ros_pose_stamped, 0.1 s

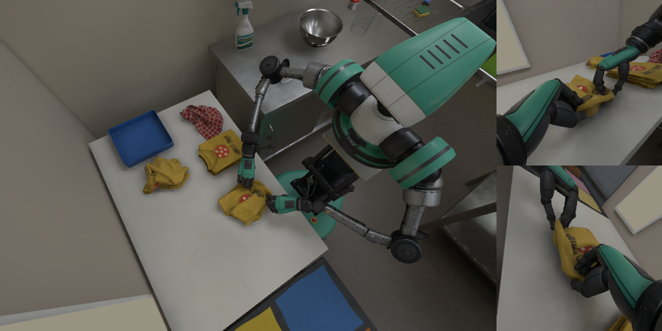R 456 -166 841, 8 11 -99, 60 79 14, 18, tips 15 30 124, 21 65 125, 4 62 125, -12 58 122, -28 61 109. L 425 -44 861, 18 -61 -77, -88 25 -40, 1, tips 14 -36 125, 22 -52 126, 1 -51 127, -12 -47 122, -28 -49 109. Base. Camera 743 164 1916, -28 -34 -90, -83 55 5
right_pose: {position: {x: 0.4559, y: -0.1661, z: 0.8408}, orientation: {x: 0.319, y: 0.945, z: 0.066, w: 0.021}}
right_gripper: {position: 0.0181}
right_thumb: {thumb_x: 0.0154, thumb_y: 0.0304, thumb_z: 0.1241}
right_index: {index_x: 0.0209, index_y: 0.0648, index_z: 0.1249}
right_middle: {middle_x: 0.0040, middle_y: 0.0620, middle_z: 0.1249}
right_ring: {ring_x: -0.0124, ring_y: 0.0579, ring_z: 0.1221}
right_little: {little_x: -0.0279, little_y: 0.0607, little_z: 0.1094}
left_pose: {position: {x: 0.4254, y: -0.0436, z: 0.8613}, orientation: {x: 0.519, y: -0.785, z: 0.324, w: 0.102}}
left_gripper: {position: 0.0012}
left_thumb: {thumb_x: 0.0135, thumb_y: -0.0356, thumb_z: 0.1250}
left_index: {index_x: 0.0223, index_y: -0.0524, index_z: 0.1262}
left_middle: {middle_x: 0.0011, middle_y: -0.0513, middle_z: 0.1273}
left_ring: {ring_x: -0.0123, ring_y: -0.0465, ring_z: 0.1220}
left_little: {little_x: -0.0280, little_y: -0.0494, little_z: 0.1088}
base: {forward: 0.0000, left: 0.0000, turn_left: 0.000}

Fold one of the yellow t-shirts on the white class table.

right_pose: {position: {x: 0.4560, y: -0.1662, z: 0.8386}, orientation: {x: 0.319, y: 0.945, z: 0.065, w: 0.020}}
right_gripper: {position: 0.0118}
right_thumb: {thumb_x: 0.0154, thumb_y: 0.0339, thumb_z: 0.1241}
right_index: {index_x: 0.0209, index_y: 0.0618, index_z: 0.1249}
right_middle: {middle_x: 0.0040, middle_y: 0.0580, middle_z: 0.1249}
right_ring: {ring_x: -0.0124, ring_y: 0.0518, ring_z: 0.1216}
right_little: {little_x: -0.0279, little_y: 0.0548, little_z: 0.1094}
left_pose: {position: {x: 0.4257, y: -0.0437, z: 0.8614}, orientation: {x: 0.519, y: -0.784, z: 0.324, w: 0.102}}
left_gripper: {position: 0.0000}
left_thumb: {thumb_x: 0.0190, thumb_y: -0.0721, thumb_z: 0.1073}
left_index: {index_x: 0.0190, index_y: -0.0326, index_z: 0.1170}
left_middle: {middle_x: 0.0048, middle_y: -0.0384, middle_z: 0.1206}
left_little: {little_x: -0.0279, little_y: -0.0493, little_z: 0.1087}
